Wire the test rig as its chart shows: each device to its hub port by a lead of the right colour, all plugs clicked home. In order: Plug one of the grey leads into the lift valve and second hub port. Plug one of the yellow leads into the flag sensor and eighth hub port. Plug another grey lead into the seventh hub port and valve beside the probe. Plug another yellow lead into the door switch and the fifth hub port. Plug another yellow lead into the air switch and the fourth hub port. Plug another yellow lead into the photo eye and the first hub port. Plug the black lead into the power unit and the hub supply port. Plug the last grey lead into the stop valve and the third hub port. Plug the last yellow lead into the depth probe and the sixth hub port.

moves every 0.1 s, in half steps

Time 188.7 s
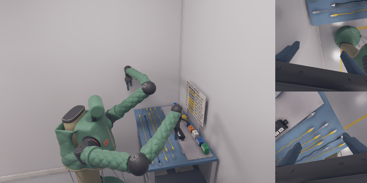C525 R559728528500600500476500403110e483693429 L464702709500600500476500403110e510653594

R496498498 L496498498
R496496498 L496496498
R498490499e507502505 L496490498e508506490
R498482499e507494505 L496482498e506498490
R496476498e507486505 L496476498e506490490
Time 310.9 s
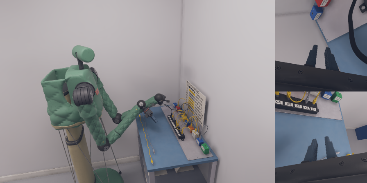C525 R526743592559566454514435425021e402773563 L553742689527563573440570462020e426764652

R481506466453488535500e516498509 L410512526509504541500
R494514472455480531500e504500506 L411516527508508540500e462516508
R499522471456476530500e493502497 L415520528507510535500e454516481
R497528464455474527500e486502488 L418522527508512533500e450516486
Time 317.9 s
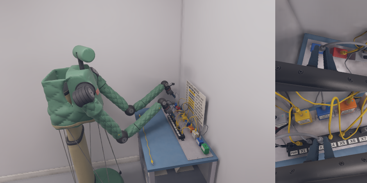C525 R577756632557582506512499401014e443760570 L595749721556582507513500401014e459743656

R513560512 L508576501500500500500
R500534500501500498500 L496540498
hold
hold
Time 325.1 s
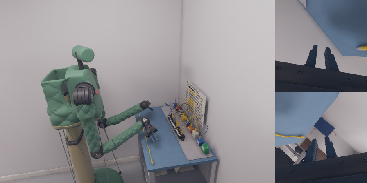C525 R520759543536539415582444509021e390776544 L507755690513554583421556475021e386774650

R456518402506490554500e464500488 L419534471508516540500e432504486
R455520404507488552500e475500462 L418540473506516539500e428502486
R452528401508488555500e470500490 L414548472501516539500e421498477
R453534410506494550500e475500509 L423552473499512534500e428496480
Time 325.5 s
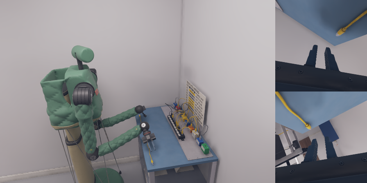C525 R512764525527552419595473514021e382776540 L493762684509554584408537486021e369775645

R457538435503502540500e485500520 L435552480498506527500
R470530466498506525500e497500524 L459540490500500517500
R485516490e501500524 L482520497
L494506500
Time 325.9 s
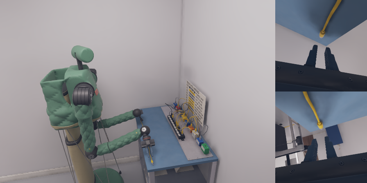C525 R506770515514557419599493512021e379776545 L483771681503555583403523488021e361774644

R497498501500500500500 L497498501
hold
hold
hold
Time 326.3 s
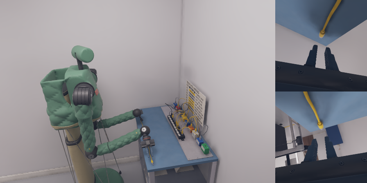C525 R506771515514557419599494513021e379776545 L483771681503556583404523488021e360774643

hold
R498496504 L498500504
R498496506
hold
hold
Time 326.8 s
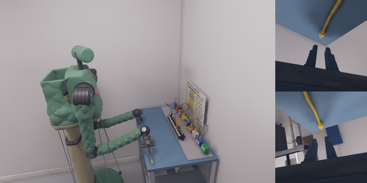C525 R506770516514557419599494513021e379776545 L483771682503556583404523488021e360774644

hold
R504510495500500504500 L507510509497500518500
R511524489498500510500 L516524515495500535500
R513538484498500510500 L520536521494500536500
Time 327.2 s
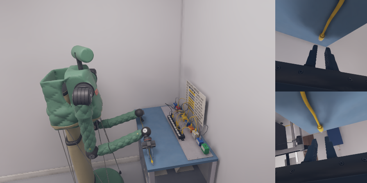C525 R508774514511557419599498513021e380776544 L485774683494557582401508487021e365774644

R509540484500500506500 L511540520497500524500
R503536486 L501534518497500512500
R498524488 L494524515
R497512492 L494514510
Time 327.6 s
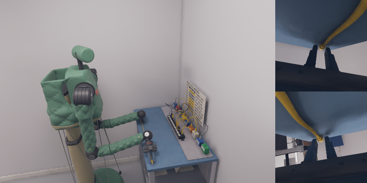C525 R509781511510558419599500512021e380776543 L486781687489558581401500487021e368775645

R497506497500498500479 L498508506500500500479
hold
R499500502500500500500
hold
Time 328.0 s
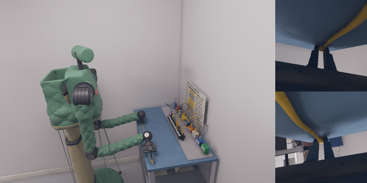C525 R509782511511558419599500513014e380776542 L486782687489557581401500487014e369775645

R499498502
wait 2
R503470508499500497500 L503470493493502491500
R511442515500502494500 L511444483489502480500e509498489
R521424522510506485500 L525428471484494465500e524500503
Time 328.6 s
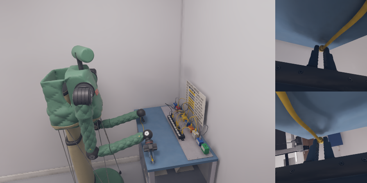C525 R510777512511557419599498512014e382776543 L488776685494561579401506488014e369774644

R531428525519510473500 L533432466483486456500e536500506
R539434527526512467500 L540436466481482451500e543502511
R544438524530514464500 L544442466482480449500e544500503
R549442518530516463500 L546444467486478449500e544498498
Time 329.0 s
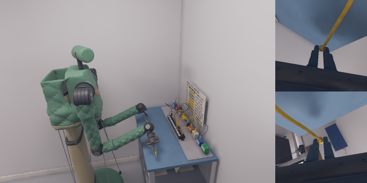C525 R518763517518568429597476502014e392775554 L496764678508570571410535474014e376775645

R555444514532518463500 L546446467488476450500e544496503
R560446511535520462500e578488536 L550446468488476450500e546498508
R565446511537520463500e581488513 L550450473486476449500e548498509
R565448509536522465500e582486505 L551454475485476451500e547496506
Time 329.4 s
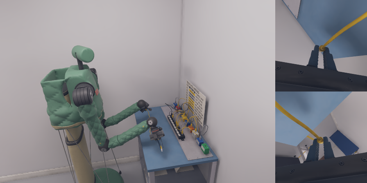C525 R530753520528577443587454480014e406773561 L507753672521571567434561456014e384774646

R570444509538524466500e587480514 L551454475485476453500e550494514
R570450509539524468500e587480505 L553458481482478458500e554494511
R571452511541526469500e587478505 L554462485479478461500e555492503
R571454511541528473500e587472514 L557466488476478464500e561490510
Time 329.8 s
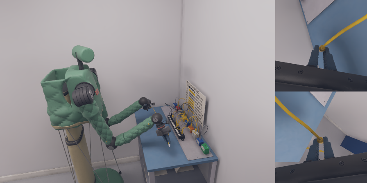C525 R544744521537583458571446455014e423769563 L517746668531571563460570441014e394773648

R568458513542528476500e585468513 L557470493474480468500e562488508
R569460515543530479500e586466511 L558474495470482473500e568486514
R569464515544530483500e587458531 L559478494466484478500e568484504
R574464519545532486500 L565478490463484481500e575480507
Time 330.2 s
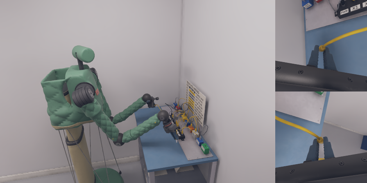C525 R561736524544587478548457423014e440762568 L531740666539576552487561422014e407770650

R577468523546532488500e590446539 L568480480462486482500e579476508
R585472526544532492500e588448516 L575482464460488486500e581472509
R591474522543532494500e591438520 L581486444459492490500e582468501
R595478521538530496500 L581494416463496491500e577466492
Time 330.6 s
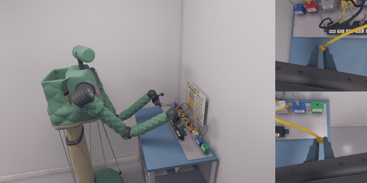C525 R579731529546589496525483405014e458751575 L547737658543584534500537407014e422765651

R592486518529524497500 L575504399468498494500e564470481
R587492514520518497500 L568512385474500494500e555474488
R579502508513512494500 L558518383480502492500e544476483
R575510507508506490500 L554526382481500488500e533482492
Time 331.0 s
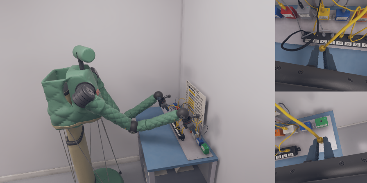C525 R598730532547588505512499401014e471740579 L563740636546587518502520402014e432760648

R571520505503502486500 L553532381481496484500e530484499
R571532505500498483500 L556540383478494480500e524486495
R568548504499496482500 L555548391478492480500e521486491
R558574502 L552566409482492486500e525486497
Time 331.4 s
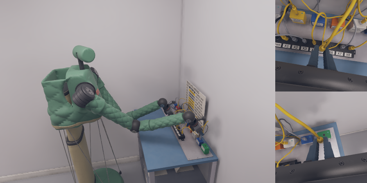C525 R613737533555583507512501401014e475737576 L575748612556583509509505400013e436758646

R546592499 L547576437491492494500e527484492
R526590500 L531574465496496498500
R508572501 L512560486498500499500
R497540501 L500536500
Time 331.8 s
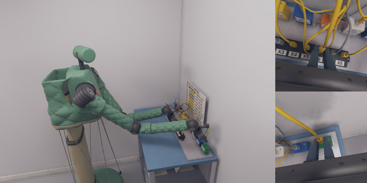C525 R621755533557582507512500401014e474739573 L582763603557582507513500401014e438757645

hold
hold
L497498501
hold
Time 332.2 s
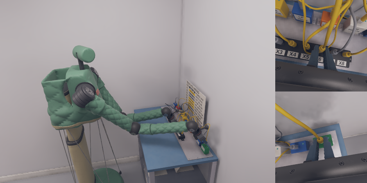C525 R620756533557582507512500401014e473740573 L582765603557582507512500401014e438757645

hold
L499506502
L501514503
L500516504
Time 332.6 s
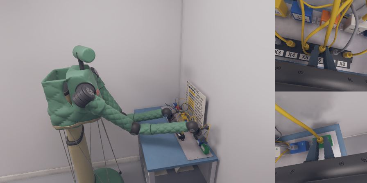C525 R621757532557582507512500401014e473740573 L583767603557582507512500401014e437757645

L499508502
L497504501
L496500500
L490498498
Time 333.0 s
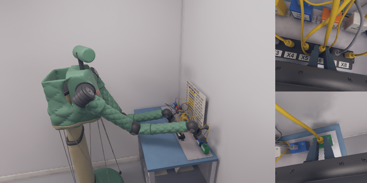C525 R620757533557582507512500401014e473740573 L583769603557582507512500401014e437757645

L487496495
L487496495
L487496495
hold
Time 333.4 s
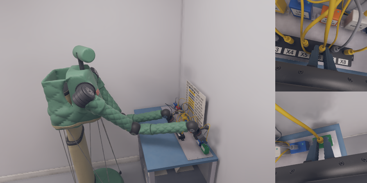C525 R620757533557582507512500401014e473740573 L580769602557582507512500401014e435758644

hold
L502494505
L508490507
L510484508
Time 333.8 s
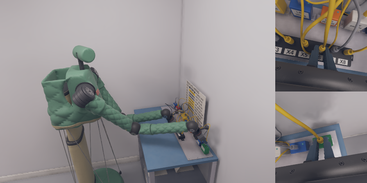C525 R620757533557582507512500401014e473740573 L581768602557582507512500401014e436758644

L506482507
L502484505
hold
hold
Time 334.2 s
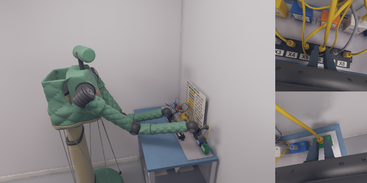C525 R620757533557582507512500401014e473740573 L582766603557582507512500401014e437757645

hold
R497506503 L497504501
R496514505502500501500 L497510501
R497516503 L497512501
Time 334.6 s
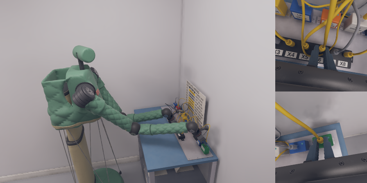C525 R620759533557582508512501401014e473740572 L582768603557582507512500401014e437757644

R497514501 L497512503
R497514501 L497514503
R497516503 L497516501
R497520503 L496520500
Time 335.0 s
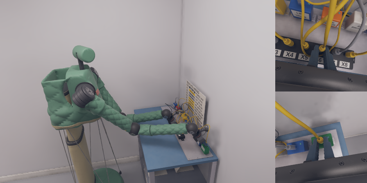C525 R620761533558581507512500401014e472741572 L582770603558581507512500401014e436758645

R497526503 L497526501
R497526503 L497528501
R497524503 L497524501
R497506503 L497506501
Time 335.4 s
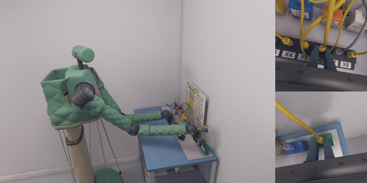C525 R620763533558581507512500401014e471742571 L582771603559580507512500401014e436758645

R497494503 L497494501
R497490503 L497492501
hold
hold
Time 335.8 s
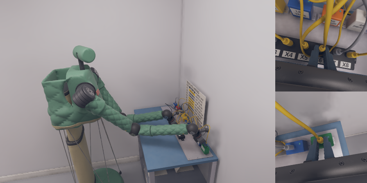C525 R620763533556582508512501401014e472741572 L582771603557582507512500401014e436758644

R497492503
hold
hold
L497496503
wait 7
R497492503501500498510 L497496503500500500510
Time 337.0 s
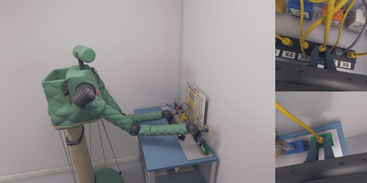C525 R620763533556582508512501401014e472741572 L582771603557582507512500401014e436758645

R497492503501500498507 L497496503500500500507
hold
hold
R494494500 L496494500
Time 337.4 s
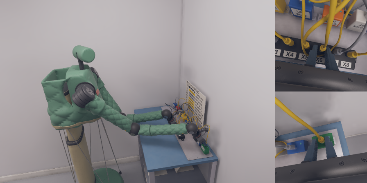C525 R620762533557582508512501401021e472741572 L582771604557582507512500401021e436758645

R481472499499498497500 L483472500501502498500
R464448505499496493500 L468450504500504494500
R438428520499500487500e459528516 L451434515499504487500
R418422538500502483500e434550503 L441432528499502482500
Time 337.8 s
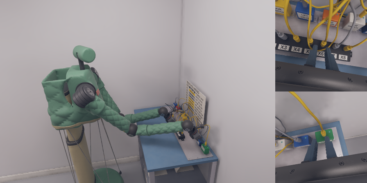C525 R611752535562578508513500401021e466745575 L575761605562578506510499400021e431761647

R405434552502504479500e409566485 L440436542497500480500
R402448562503504477500e394572468 L442444552499498480500
R402466570504500480500e391570456 L447456556501498481500
R403478575502498484500e393564444 L448462559503498482500
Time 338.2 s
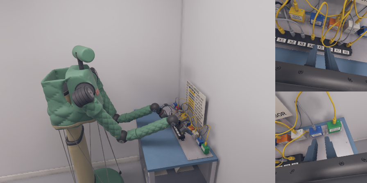C525 R591742547573568508511499401021e444759570 L563751615572569506510498401021e420766654

R401486579503496486500e397554456 L448466565504498484500
R400488581505496489518e401544458 L448468565505496489518
R398492582504498491500e404534476 L449472568504496491500
R400494581501498492535e409530469 L450474566502496490531
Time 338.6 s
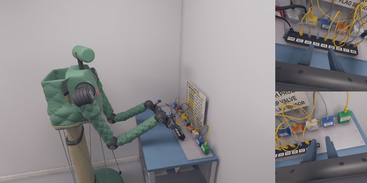C525 R571740563577562510512500401035e423769562 L553745628578562510512500401049e409770664

R399500584500498494500e409524491 L449476568
R403502579502500496520e416516505 L452478565502498496511
R421504567e436512487 L464482552501500498500
R444502548501500498500e461510473 L473488539
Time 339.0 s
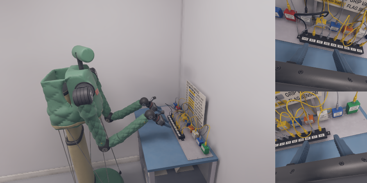C525 R553740578579560510512500401066e404773561 L544741640579560510513500401066e400772673

R474502522 L487494516
hold
hold
L498496499
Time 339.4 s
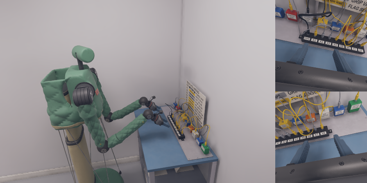C525 R551741580579560510512500401066e402774559 L543741641579560510513500401066e399773675

hold
hold
R494496498 L496496500
L496496498
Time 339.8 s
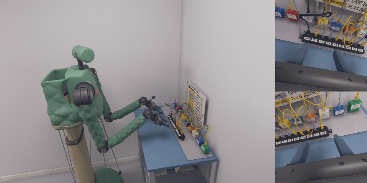C525 R551740580579560510512500401066e401774558 L543741642579560510513500401066e399773675

hold
R498498499
hold
hold
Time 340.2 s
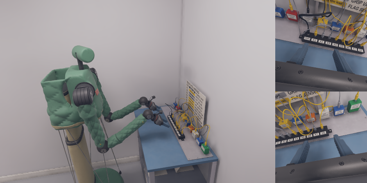C525 R551740579579560510512500401066e401774558 L543741641579560510513500401066e399773675

hold
hold
hold
hold
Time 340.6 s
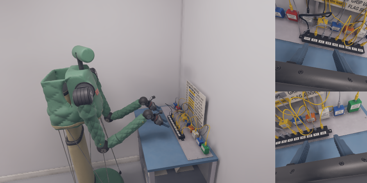C525 R551740579579560510512500401066e401774558 L543740641579560510513500401066e399773675

done
